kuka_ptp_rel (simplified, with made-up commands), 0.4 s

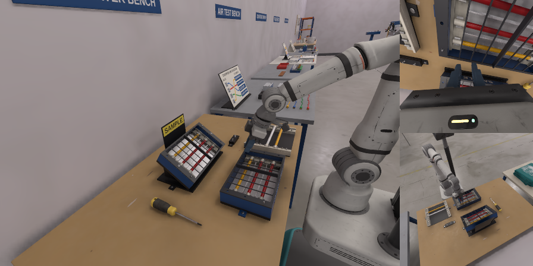R joints -21 -11 130 -8 40 3, 424 116 111, 36 4 -93, -37 92 -10, 22. Torso joints 345. Base. Camera 186 752 532, 53 -71 -46, -82 -56 -8

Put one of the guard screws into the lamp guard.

PTP_REL {A1 11.96, A2 9.17, A3 -9.34, A4 7.70, A5 6.97, A6 -30.70}
